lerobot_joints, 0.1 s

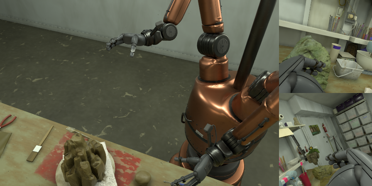R joints -9 2 2 140 12 -48 48, 496 -122 1313, 75 63 -20, 66 -73 17, 81, tips 13 -10 103, 18 89 104, 3 90 105, -11 90 102. L joints 29 24 0 145 -18 -68 52, 463 286 1096, 78 -46 -42, -55 -83 -12, 81, tips 13 10 103, 18 -89 104, 3 -89 105, -11 -90 102. Torso joints 210. Camera 709 615 1790, -27 -69 -67, -93 37 -1
{"right_j1.pos": -9.2, "right_j2.pos": 1.6, "right_j3.pos": 1.7, "right_j4.pos": 139.6, "right_j5.pos": 11.8, "right_j6.pos": -47.8, "right_j7.pos": 47.5, "right_grip.pos": 100, "right_thumb_x.pos": 12.5, "right_thumb_y.pos": -10.3, "right_thumb_z.pos": 103.3, "right_index_x.pos": 17.8, "right_index_y.pos": 89.0, "right_index_z.pos": 104.3, "right_middle_x.pos": 3.3, "right_middle_y.pos": 89.6, "right_middle_z.pos": 105.3, "right_ring_x.pos": -10.6, "right_ring_y.pos": 89.9, "right_ring_z.pos": 102.2, "left_j1.pos": 28.8, "left_j2.pos": 24.0, "left_j3.pos": -0.5, "left_j4.pos": 144.8, "left_j5.pos": -18.0, "left_j6.pos": -67.7, "left_j7.pos": 52.5, "left_grip.pos": 100, "left_thumb_x.pos": 12.6, "left_thumb_y.pos": 10.3, "left_thumb_z.pos": 103.3, "left_index_x.pos": 17.8, "left_index_y.pos": -89.0, "left_index_z.pos": 104.3, "left_middle_x.pos": 3.3, "left_middle_y.pos": -89.5, "left_middle_z.pos": 105.3, "left_ring_x.pos": -10.6, "left_ring_y.pos": -90.1, "left_ring_z.pos": 102.1, "t1.pos": 210.0}

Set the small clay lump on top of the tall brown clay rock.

{"right_j1.pos": -9.2, "right_j2.pos": 1.7, "right_j3.pos": 1.7, "right_j4.pos": 139.6, "right_j5.pos": 11.7, "right_j6.pos": -47.8, "right_j7.pos": 47.6, "right_grip.pos": 100, "right_thumb_x.pos": 12.5, "right_thumb_y.pos": -10.3, "right_thumb_z.pos": 103.3, "right_index_x.pos": 17.8, "right_index_y.pos": 89.0, "right_index_z.pos": 104.3, "right_middle_x.pos": 3.3, "right_middle_y.pos": 89.6, "right_middle_z.pos": 105.3, "right_ring_x.pos": -10.6, "right_ring_y.pos": 89.9, "right_ring_z.pos": 102.2, "left_j1.pos": 22.9, "left_j2.pos": 31.1, "left_j3.pos": 0.0, "left_j4.pos": 142.4, "left_j5.pos": -8.7, "left_j6.pos": -67.2, "left_j7.pos": 43.2, "left_grip.pos": 100, "left_thumb_x.pos": 12.6, "left_thumb_y.pos": 10.3, "left_thumb_z.pos": 103.3, "left_index_x.pos": 17.8, "left_index_y.pos": -89.0, "left_index_z.pos": 104.3, "left_middle_x.pos": 3.3, "left_middle_y.pos": -89.5, "left_middle_z.pos": 105.3, "left_ring_x.pos": -10.6, "left_ring_y.pos": -90.1, "left_ring_z.pos": 102.1, "t1.pos": 210.0}
